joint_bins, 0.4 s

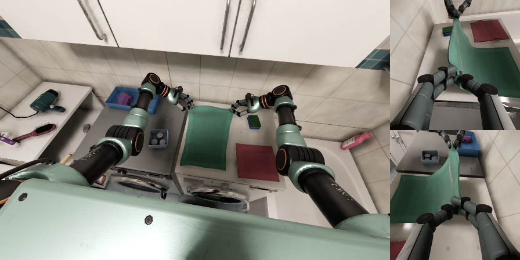R joints 44 6 46 54 -87 -10, 654 -118 1045, 9 75 -65, 99 1 15, 0, tips 0 -1 144, 12 0 144, -12 10 148. L joints 42 6 48 54 -87 -8, 653 116 1046, 10 -75 -65, -99 -1 -15, 0, tips 0 9 146, 12 -4 148, -12 -6 147. Torso joints 893. Base. Head 9 57. Camera 127 10 1640, 53 8 -84, 15 -99 0

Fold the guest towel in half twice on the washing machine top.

131 128 122 128 129 126 1 128 128 128 128 128 128 128 128 128 131 128 122 128 129 126 0 128 128 128 128 128 128 128 128 128 128 128 128 128 128 128
